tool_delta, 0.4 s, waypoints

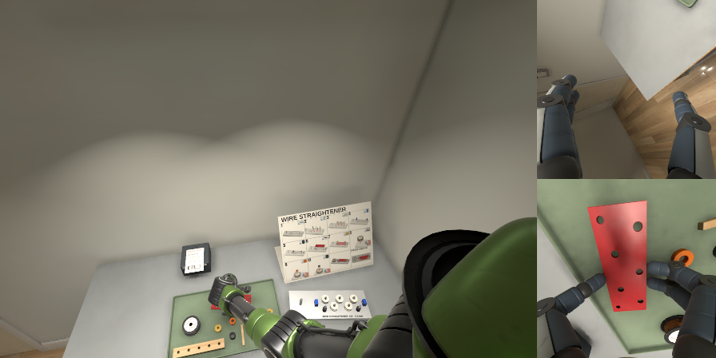R -148 1023 470, 0 100 0, -1 0 -100, 51, tips 0 -34 131, 12 33 133, -12 33 133. L -426 735 90, -48 67 56, 44 74 -51, 126, tips 0 75 145, 12 -74 147, -12 -74 147. Base. Camera 1838, 0 63 77, 100 0 0

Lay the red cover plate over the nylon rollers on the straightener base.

R500500506500500500492t500504498i500495498m500496498 L500500500 B500500500
